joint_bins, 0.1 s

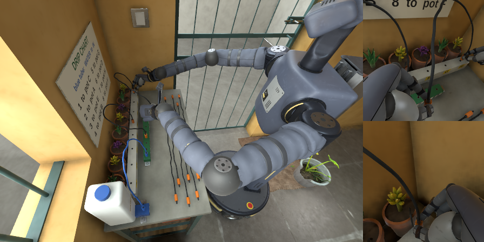R joints 74 23 -88 48 32 -36 113, 827 -212 88, 50 41 -76, 70 -70 9, 1, tips 16 36 124, 16 59 126, 7 45 63, -10 43 56, -22 41 51. L joints 87 36 -98 90 73 -31 89, 637 24 172, -5 -74 -67, -98 -9 18, 1, tips 16 -36 124, 16 -59 126, 7 -45 63, -10 -43 56, -22 -42 51. Torso joints 660. Base. Camera 445 585 751, 5 -66 -75, -99 -14 6

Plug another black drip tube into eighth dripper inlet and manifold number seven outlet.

128 127 121 125 128 132 133 2 128 128 128 128 128 128 128 128 128 128 128 128 128 128 128 128 128 128 127 128 128 128 0 128 128 128 128 128 128 128 128 128 128 128 128 128 128 128 129 128 128 128
